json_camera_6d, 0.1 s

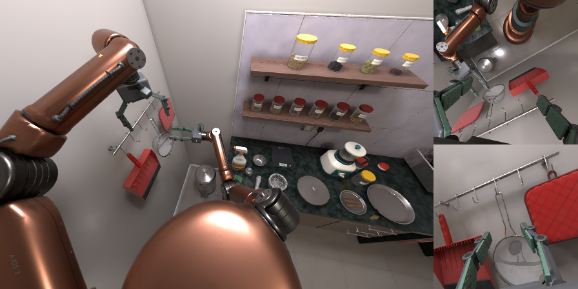R -279 -75 939, -99 -9 -10, 1 -76 65, 70. L -273 -94 594, 0 61 79, -82 46 -35, 138. Camera 1075, 0 -61 -79
{"right": {"position": [-0.279, -0.075, 0.939], "rotation": [0.136, -0.646, -0.752, 0.005, -0.758, 0.652], "gripper": 0.070}, "left": {"position": [-0.273, -0.094, 0.594], "rotation": [0.575, 0.649, -0.499, -0.818, 0.457, -0.349], "gripper": 0.138}}

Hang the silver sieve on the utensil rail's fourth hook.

{"right": {"position": [-0.254, -0.074, 0.940], "rotation": [0.138, -0.645, -0.752, 0.000, -0.759, 0.651], "gripper": 0.070}, "left": {"position": [-0.273, -0.094, 0.595], "rotation": [0.575, 0.649, -0.498, -0.818, 0.457, -0.349], "gripper": 0.138}}
